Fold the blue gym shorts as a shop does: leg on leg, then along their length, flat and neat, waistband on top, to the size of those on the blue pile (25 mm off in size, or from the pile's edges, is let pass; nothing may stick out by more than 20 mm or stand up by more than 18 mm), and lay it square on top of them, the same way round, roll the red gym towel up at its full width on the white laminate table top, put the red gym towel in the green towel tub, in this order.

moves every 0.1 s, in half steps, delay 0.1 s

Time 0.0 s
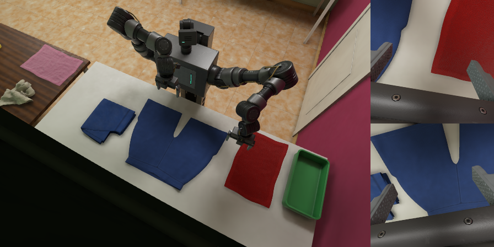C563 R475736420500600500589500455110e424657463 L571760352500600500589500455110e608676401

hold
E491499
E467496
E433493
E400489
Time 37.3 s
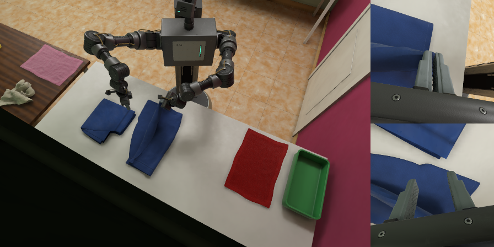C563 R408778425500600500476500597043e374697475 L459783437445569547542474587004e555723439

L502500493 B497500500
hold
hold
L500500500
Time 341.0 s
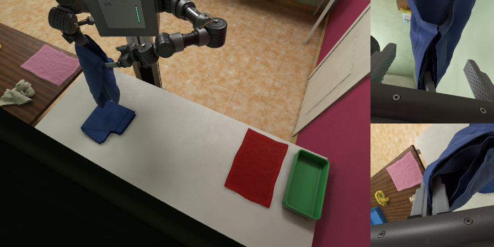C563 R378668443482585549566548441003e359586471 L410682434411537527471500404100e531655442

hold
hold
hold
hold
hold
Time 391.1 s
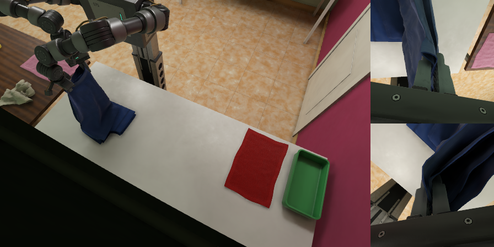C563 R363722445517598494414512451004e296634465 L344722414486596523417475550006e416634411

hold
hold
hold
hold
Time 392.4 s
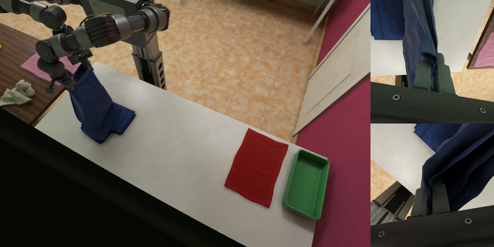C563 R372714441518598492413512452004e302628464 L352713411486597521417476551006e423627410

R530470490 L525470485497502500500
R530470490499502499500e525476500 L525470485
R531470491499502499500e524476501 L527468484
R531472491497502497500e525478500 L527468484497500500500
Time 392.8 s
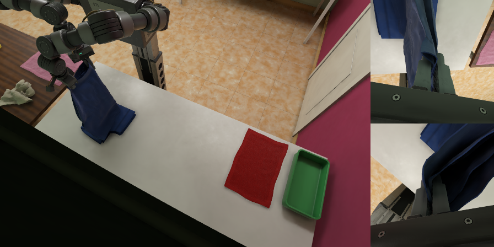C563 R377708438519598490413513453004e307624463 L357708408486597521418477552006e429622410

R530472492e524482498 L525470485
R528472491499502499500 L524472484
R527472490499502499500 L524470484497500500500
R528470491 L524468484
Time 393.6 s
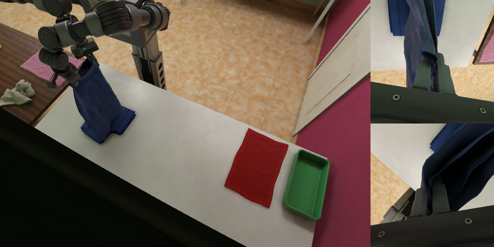C563 R387698434521597488413513453004e315618463 L367696404486597519418478553006e437615411

R525472491 L522472485
R525476491499500499500 L522476485e520478511
R525480491 L521478484497498500500e520480511
R527486492499500499500 L522482485
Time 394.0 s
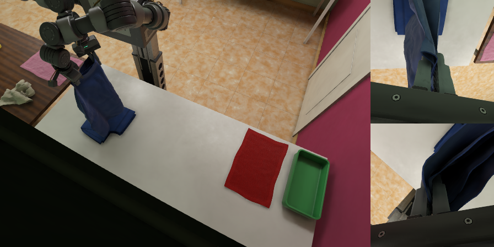C563 R392693431521597487413513453004e320615463 L372691401487597519418479553006e442610413

R525488494 L521488487
R524494492499502499500 L521494487497500500500
R524498492497502497500 L521496487
R524498492497500497500 L522498485
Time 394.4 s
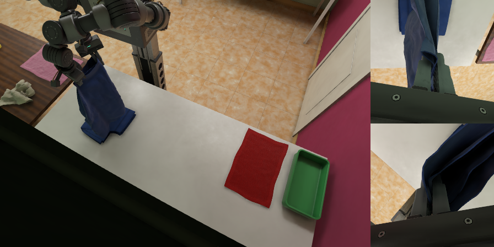C563 R396691429522597486413513453004e323615463 L376690399487598518418479553006e445609413

R524498492 L521498487497500500500
R524498492499500499500 L521498487
R525498494497500497500 L520496488497500500500
R524498495 L520498488
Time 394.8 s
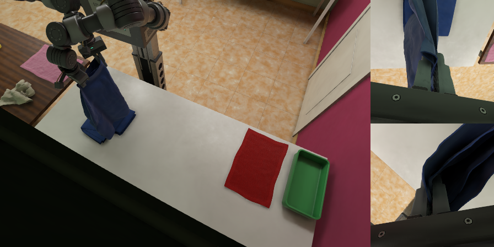C563 R401691426524596484413514453004e327615461 L381690397487598517418480553006e449609412

R523500494500500497500 L518498487
R523500494500500497500 L518498487499500499500
R523500494499500496500 L518498487
R523500494497500497500 L518500487497500500500
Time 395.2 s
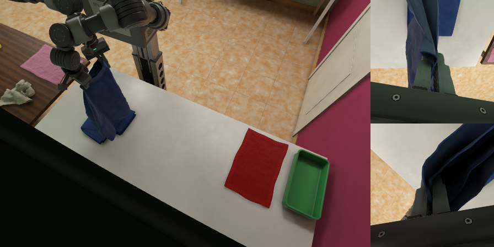C563 R404691425525595484413515453004e330616460 L384690395488598517418481553006e451608412

R523500494 L520500488
R524500495499500499500 L520500488497500500500
R524500495499500496500 L520500488
R523500494 L517500488
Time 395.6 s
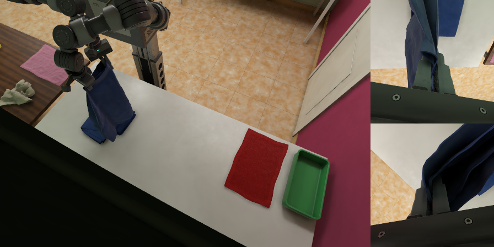C563 R409692422527595483413516453004e333617458 L389690393489598517418481553006e454608412

R520502494 L517500488497498500500
R518502495499500499500 L517500488
R520502497497500497500 L515500490497500500500
R514500500 L510500493
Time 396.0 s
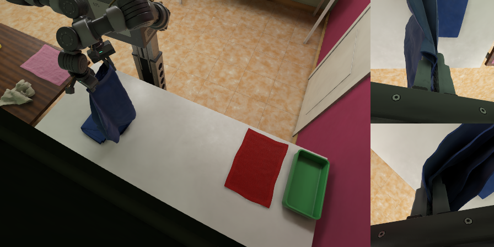C563 R412692420528594481414517452004e336618457 L392691391489598516417482553006e457608411

R509500503
hold
L497498497499500499500
hold
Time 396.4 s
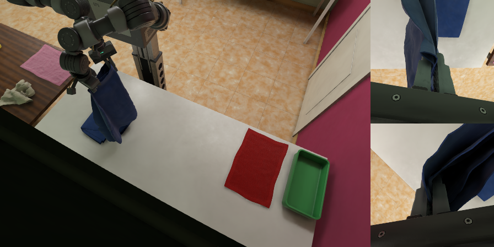C563 R413692420529594481414517452004e336619457 L393691390489598516417482553006e457608411

hold
hold
hold
hold
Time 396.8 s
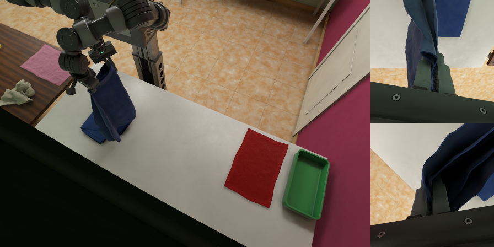C563 R413692420529594481414517452004e336619457 L393691390490598516417483553006e456608411

hold
hold
hold
hold
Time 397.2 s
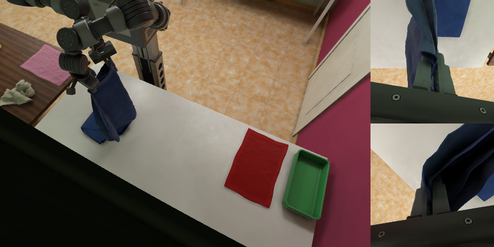C563 R413692420529594481414517452004e336619457 L393691390490598516417483553006e456608411

hold
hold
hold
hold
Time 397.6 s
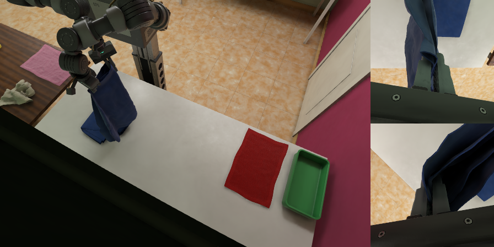C563 R413692420529594481414517452004e336619457 L393691390490598516417483553006e456608411

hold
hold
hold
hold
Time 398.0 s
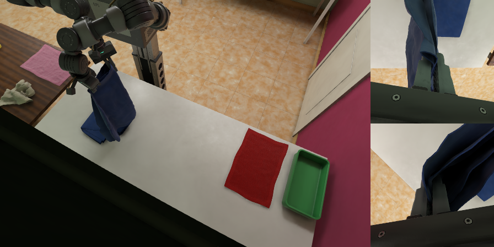C563 R413692420529594481414517452004e336619457 L393691390490598516417483553006e456608411

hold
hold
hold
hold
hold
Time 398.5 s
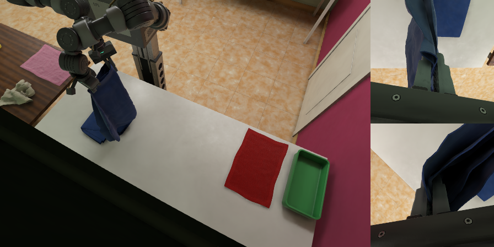C563 R413692420529594481414517452004e336619457 L393691390490598516417483553006e456608411

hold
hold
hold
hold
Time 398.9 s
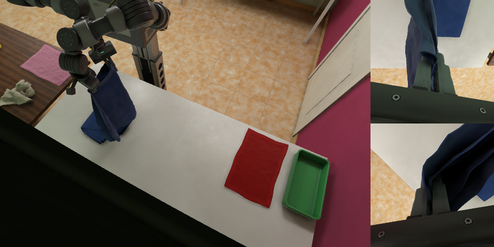C563 R413692420529594481414517452004e336619457 L393691390490598516417483553006e456608411

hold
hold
B498500500
B488500500
B472500500
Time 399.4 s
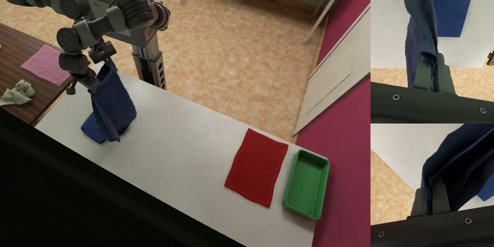C563 R413693420529594481414517452004e337619459 L393691391490598516417483553006e457608413

B458500501
L507488518 B453500501
B457500501
B468500501
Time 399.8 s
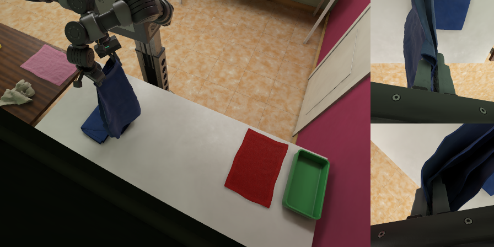C563 R420693436529594481414517453004e344618476 L400691407490598517417483553006e465608430

B485500502
B498500504
B502500510
B501500518
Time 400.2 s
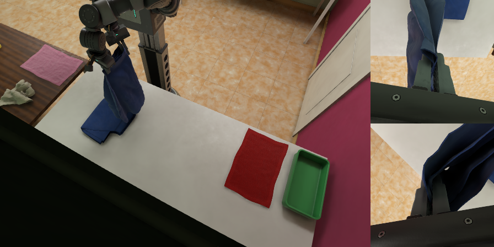C563 R424692443529594481414516451004e347619478 L404691413490598516417483553006e468608434

B500500527
B500500535
L513488520 B499500543
R509496513 B499500550
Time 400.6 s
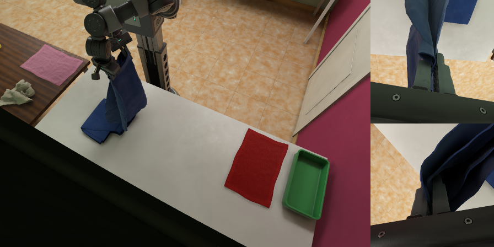C563 R433692443531594484419517444004e355618471 L416691411488598515412483545006e480608439

L498502491498498501500 B500500556
R497504490 L494506482 B501500563
B500500568
B500500573
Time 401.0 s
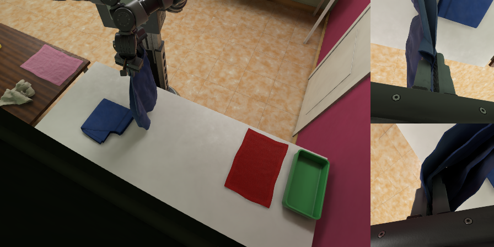C563 R452693445533594490430517431004e371619460 L441691411486598513406483528006e500608452

B500500577
L504492509 B500500579
B499500580
B499500581
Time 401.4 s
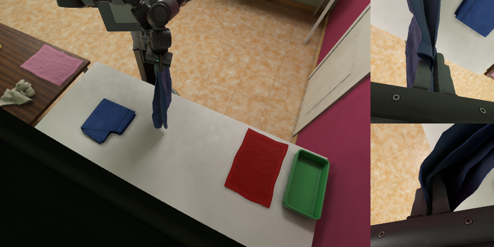C563 R476692457534594497448517416004e394619450 L473691421483598509402482505006e521608473

B500500581
B501500583
B500500580
R501498510 B500500579
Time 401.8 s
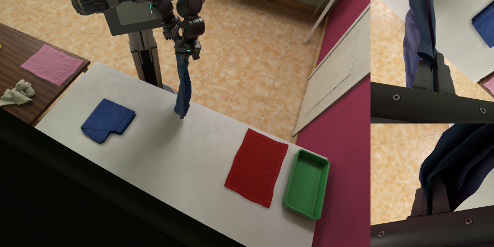C563 R497692472534594506470517406004e419619446 L503691436481598504403483481006e537608499

B500500574
B500500570
B499500565
B499500561
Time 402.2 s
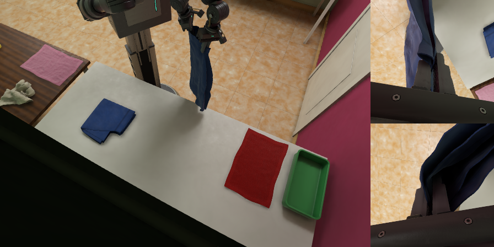C563 R513692491531594513492517402004e442619447 L527691457481598500410482460006e545608525

R495498503 B500500554
B500500547
B500500540
R496498501 B500500533
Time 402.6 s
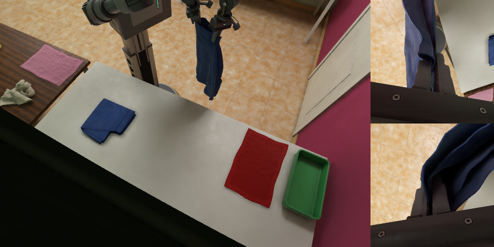C563 R521692506529594518508517402004e456619451 L540691475481598497417482446006e547608544

B500500524
L498498493 B500500516
R494498500 L497498492 B500500507
B506500502
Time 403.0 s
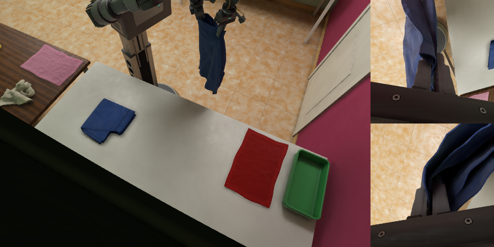C563 R523692512528594520514517402004e461619453 L544691482481598496421482441006e547608550

B518500500
L505498493 B533500499
L513502490500500500500 B544500499
L516506487 B550500499
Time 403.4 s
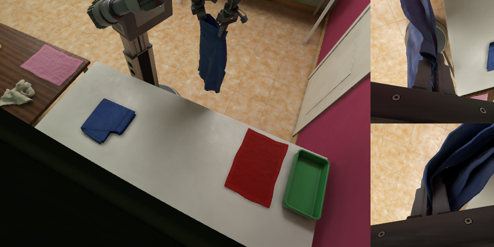C563 R529692506528594520514516402004e470618444 L549690477482598495421483441006e556608541

L511504490 B550500499
B542500499
B528500499
B513500499
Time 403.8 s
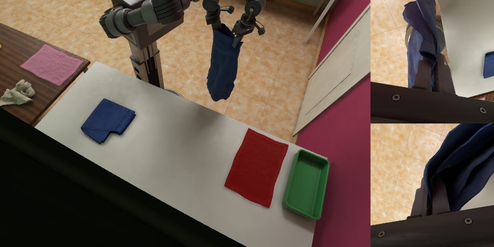C563 R546693489527594521514518403004e483619431 L567692460481598497421482441006e569608528

B503500496
B500500491
B501500483
B502500475
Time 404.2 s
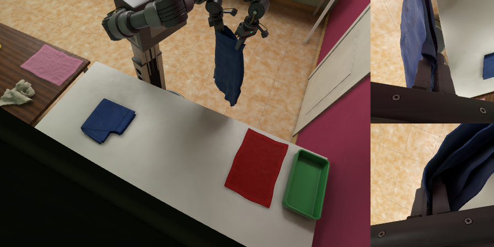C563 R544692489528594519512517402004e481618430 L565690459481598496420482443006e570608524

L510506480 B504500468
B505500461
B506500453
L496496499 B506499447
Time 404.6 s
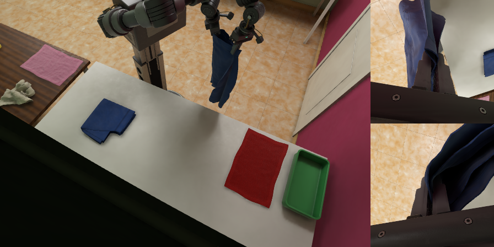C563 R543693478530594517504517402004e474619426 L560691446481598498415482450006e570608513

B507499442
R488494510 B507499437
R494498501500502500500 B508499433
R500502496 B509499429
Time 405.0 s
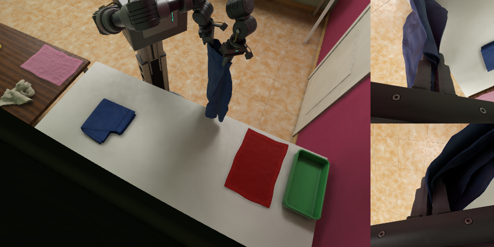C563 R532692458533594511484517403004e453618419 L542690423481598502407483468006e565608482

B509499425
L500498496 B509499421
B509499419
B510499418
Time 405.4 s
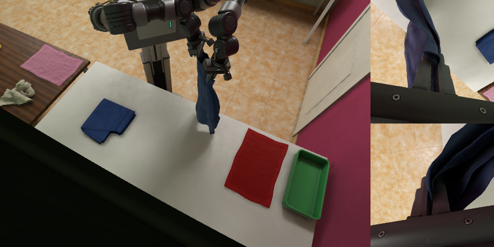C563 R516693435534594503461517409004e429619417 L519691399482598506402482490006e554608452

B510499417
B510499417
L501498496498502501500 B510499417
L499498498 B509499419
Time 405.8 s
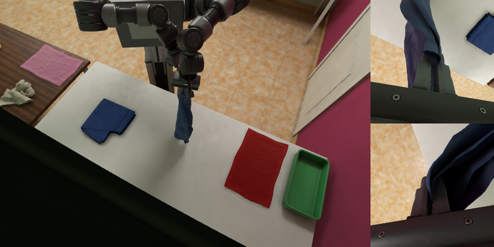C563 R493692417534594494439517422004e405619421 L486691381484598511403483515006e534608423

B509499421
B509499424
B509499427
B508499431
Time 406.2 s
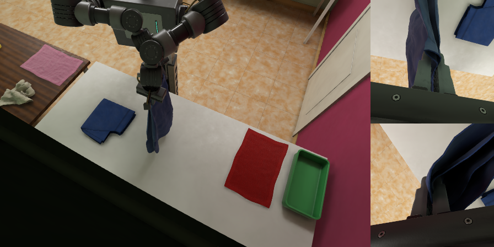C563 R471692407532594487424517437004e388619428 L457691373487598514408482536006e515608407

B507499435
L502498499 B507499442
L503496500 B506499446
B505499452
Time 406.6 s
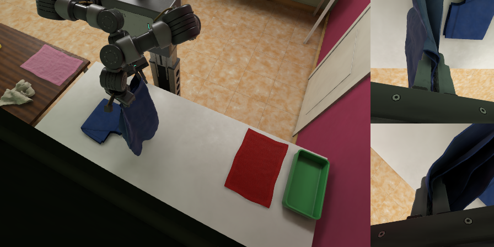C563 R446692401528594480412517455004e369619441 L425691371490598516418483555006e487608390

B505499459
B504499465
R506498502 L501498498 B503499473
L504498498499498502500 B502499480
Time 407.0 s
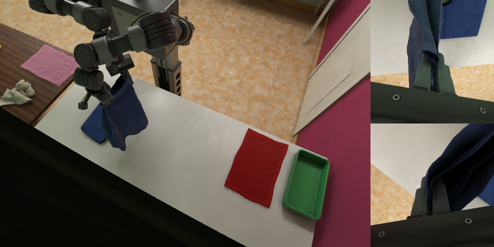C563 R433692401526594477408517464004e362619447 L409691373492598517425483564006e476608386

B501499488
R507500505500498500500
hold
R505498503
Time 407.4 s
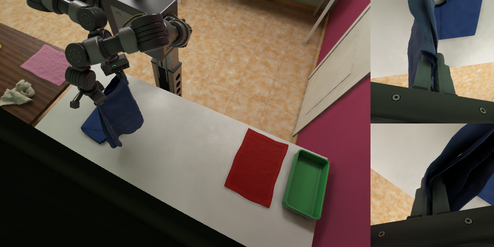C563 R429692401525594477407517467004e360619450 L404691374492598517427482566006e471608384

hold
hold
hold
R499498502 L499500502500500500500 B500500500
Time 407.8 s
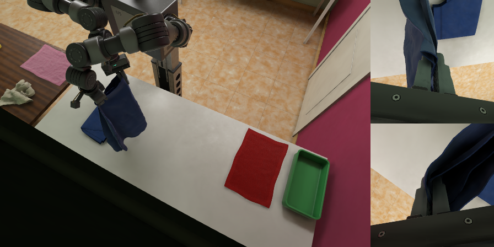C563 R430692400525594477407517467004e360619450 L404691374492598517427482566006e471608384

hold
L500498500
hold
hold
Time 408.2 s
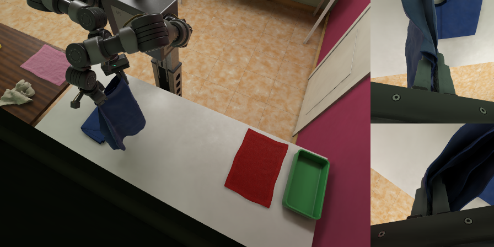C563 R429692400525594477407517467003e360619450 L404691375492598518427482566006e471608384

hold
hold
hold
hold
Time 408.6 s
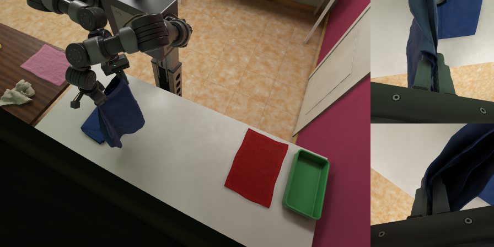C563 R429692400525594477407517467003e360619450 L404691375492598518427482566006e471608384

hold
hold
hold
hold
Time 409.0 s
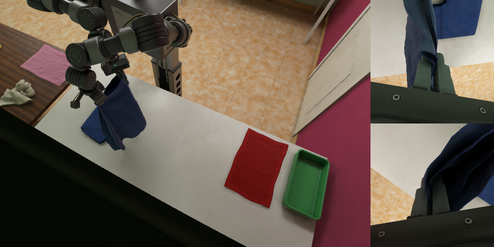C563 R429692400525594477407517467003e360619450 L404691374492598518427482566006e471608384

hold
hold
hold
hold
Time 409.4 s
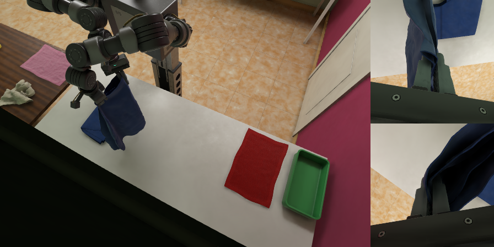C563 R429692400525594477407517467003e360619450 L404691374492598518427482566006e471608384

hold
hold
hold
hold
